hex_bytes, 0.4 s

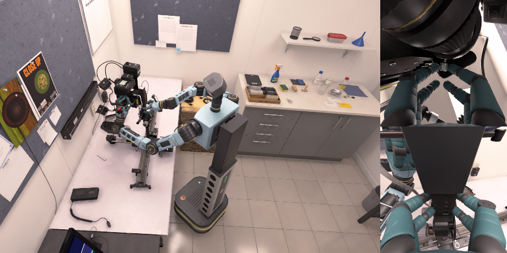R -245 1036 1269, -88 43 21, 23 0 97, 33, tips 19 -24 129, 19 25 130, -19 24 130, -19 -24 130. L -368 925 1225, 22 -88 42, -87 -37 -32, 14, tips 18 15 130, 19 -16 131, -19 -15 131, -19 7 127. Base. Camera 1461, 6 68 73, 100 -8 0

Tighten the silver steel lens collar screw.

800800800800800800D668008008008008008008008008008008008007F58018234D6789725DB18008008008007F3801800800800800825807800800800
